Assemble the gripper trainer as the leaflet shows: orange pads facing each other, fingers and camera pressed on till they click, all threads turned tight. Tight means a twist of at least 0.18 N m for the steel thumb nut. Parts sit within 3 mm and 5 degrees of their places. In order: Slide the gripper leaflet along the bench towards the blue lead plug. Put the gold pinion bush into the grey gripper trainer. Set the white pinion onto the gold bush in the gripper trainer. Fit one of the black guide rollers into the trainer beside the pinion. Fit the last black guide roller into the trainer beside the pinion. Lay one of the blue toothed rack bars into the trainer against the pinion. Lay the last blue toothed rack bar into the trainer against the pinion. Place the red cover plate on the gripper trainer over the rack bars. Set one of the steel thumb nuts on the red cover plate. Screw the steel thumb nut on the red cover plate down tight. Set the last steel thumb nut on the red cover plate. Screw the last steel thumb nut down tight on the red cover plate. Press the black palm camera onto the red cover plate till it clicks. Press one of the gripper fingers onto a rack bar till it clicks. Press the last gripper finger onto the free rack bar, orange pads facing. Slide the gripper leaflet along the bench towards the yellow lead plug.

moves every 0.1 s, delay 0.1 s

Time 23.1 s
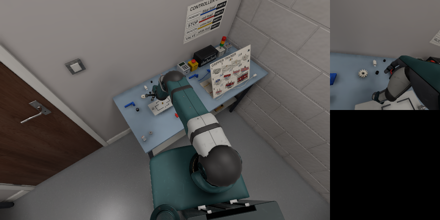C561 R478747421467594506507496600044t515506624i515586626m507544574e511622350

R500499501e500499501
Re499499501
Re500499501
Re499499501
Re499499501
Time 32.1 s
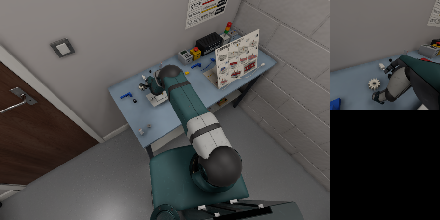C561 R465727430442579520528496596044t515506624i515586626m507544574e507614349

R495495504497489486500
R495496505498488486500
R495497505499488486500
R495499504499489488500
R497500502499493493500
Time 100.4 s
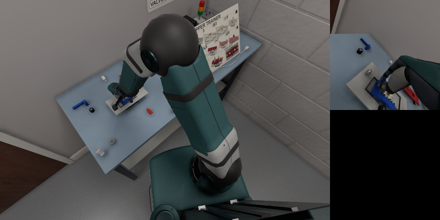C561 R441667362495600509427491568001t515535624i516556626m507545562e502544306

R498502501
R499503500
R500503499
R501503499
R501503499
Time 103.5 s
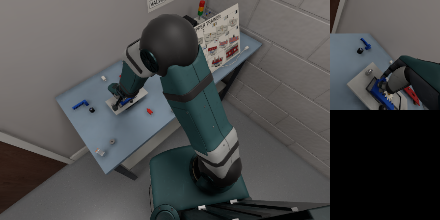C561 R442667362495600509427491568000t516535624i517557625m506544569e502544306

R498500498500499500500m500500497
hold
Rm500500497
hold
Rm500500497
hold
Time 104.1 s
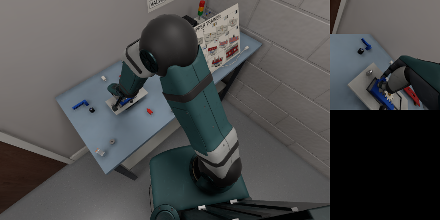C561 R441667362495600509427491568000t516535624i517557625m506544565e502544305

Rt500508498i500492498m500500499
Rt501500500i500499500m500500502
Rt500498500i500502500m500500502
Rt500496500i500504500
hold
Rt500497500i500503500
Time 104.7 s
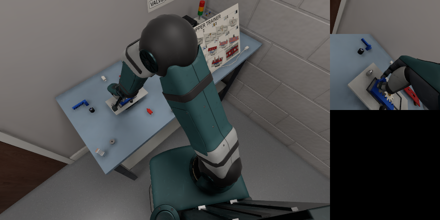C561 R441667362495599509427491567004t516532625i517559626m506544565e502544305

Rt500499500i500502500m500500502
Ri499502500
Rm500498505
R500499500m500498505
Rt499500500i499501500m500499504
R500500500
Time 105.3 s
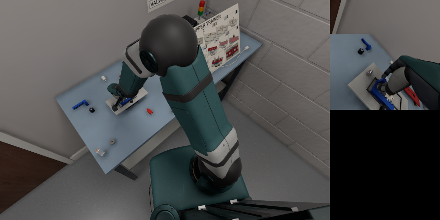C561 R441667361495599509427491567008t516530625i516563626m506543570e502544305

Rm500500502
Rm500500502
hold
Rm500501502
hold
R500496500t500491500i500509500
R500490500
R491486499499500501500t500492500
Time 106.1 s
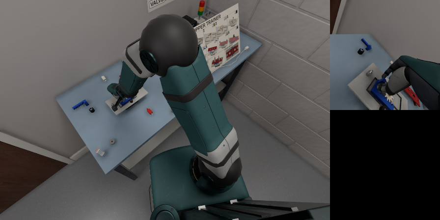C561 R441667361495599509427491567011t515529625i515565626m506543574e503544305

R474485497496501502500
R461489499494501503500
R455497503495502503500
R454503506495502503500
R453506507495503504500
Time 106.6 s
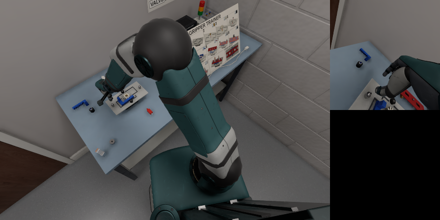C561 R426661362492600502428493569022t515521625i515573626m506543574e498546304

R454509506495503504500
R455511506495503504500
R458511505495503504500
R465510504496503503500
R476507502497502502500
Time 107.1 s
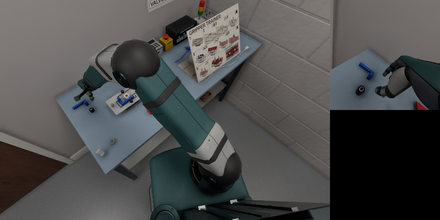C561 R401666365486599493433496574022t515521625i515573626m506543574e485559309

hold
R498500500
hold
hold
R495511500t501507500i500494500
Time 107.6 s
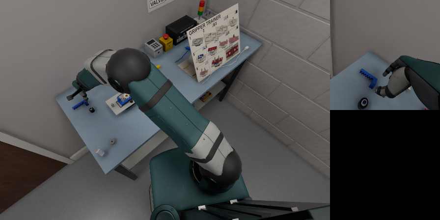C561 R395668366484598491434497575022t515521625i515573626m506543574e481564311

R491520501501499500500
R492523501t500506500i499494500
R495519499t500505500i500493500
R498512499500500501500t500505500i500493500
R499508500i501493500
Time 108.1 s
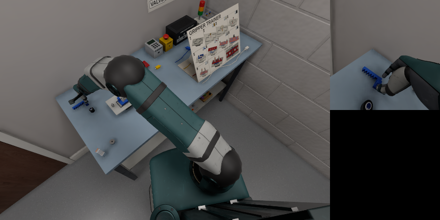C561 R392677366484598491433496574012t515528625i515566626m506543574e478571312

R500504500500500500500t500505500i501493500
Rt500505500i501493500
Rt500505500i501493500
Rt500502499i500496499
Rt500506498i501493497m500500498
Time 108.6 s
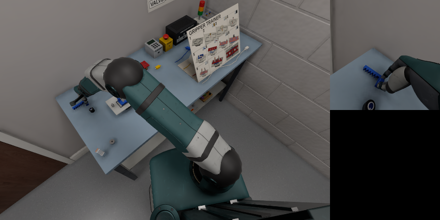C561 R391679366484598491433496574002t516533625i516558627m506543574e477572313

Ri501493497m500500497
Ri500496498m500500497
Ri500497498m500500497
hold
Ri501498498m500500497
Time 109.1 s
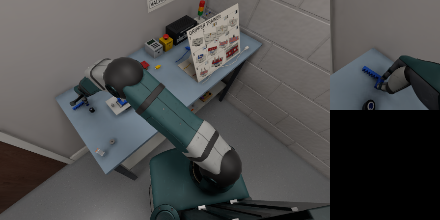C561 R391679366484598491433496575002t515532625i516554626m506543570e477572313

R500500500501499499500
R500501500503495497500
R499502499505491495500i501495498m500501498
R498502499507489494500
R499501499507488494500
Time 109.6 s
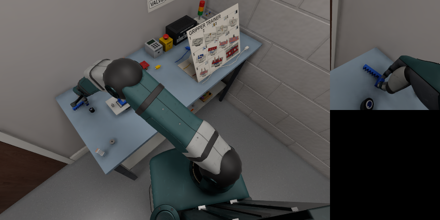C561 R391679366490599495426496568001t515534624i516557626m506544567e477573313

R499501498507488494500
R499501498508488495500
R499501499508488496500
R499501499508488496500
R500501498508488496500
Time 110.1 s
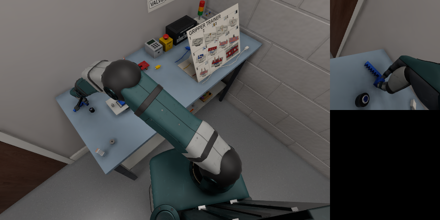C561 R391679366500600508413496548002t516534624i517557626m506544567e476573312

R500501498508489496500
hold
R500501500501498499500
R500501500
hold
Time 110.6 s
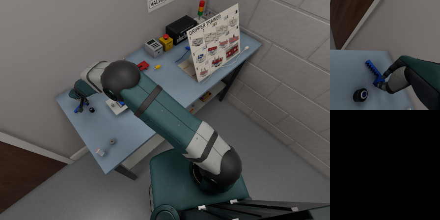C561 R391679366503598517407496536002t516534624i516557626m506544567e475573311

R500500500t501507498i501492498
R500496500t502512496i502487495
R502488500t502516495i502484494m500500498
R511475502499503501500m500500497
R523466505498505501500t502517495i502484494
R534466507498507501500t502517494
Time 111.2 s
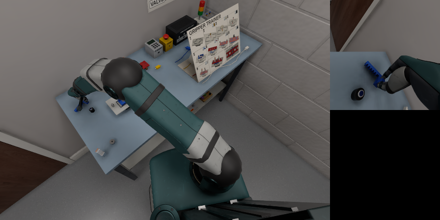C561 R393674366503599517408496538001t516534624i516556626m506545565e478569310

R542473509497509501500m500500499
R546480510497510501500
R549486510498509501500
R551490510498510501500
R552493511497511500500
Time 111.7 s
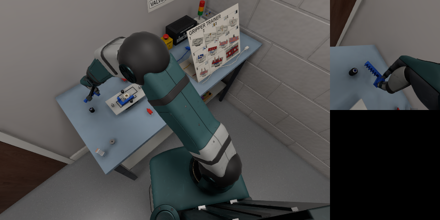C561 R415660370502599513415495552000t516535624i516556626m506545563e492552308

R552496511497511500500
R552498510498511501500
R552500510498512501500
R551502510498512501500
R546505509498511501500
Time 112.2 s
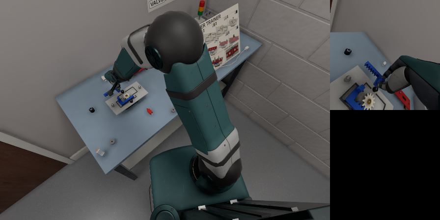C561 R443658374501600508428495569000t516535624i516556626m506545563e506543307

R537505507499509501500
R522503505
hold
hold
hold
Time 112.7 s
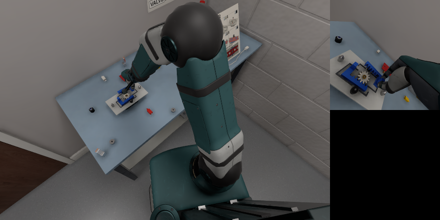C561 R458660376501600506437495578000t516535624i516556626m506545563e511541307

hold
R501500500
R501501500502497499500
R500502499506492496500t501515495i503483493
R499502498507491496500
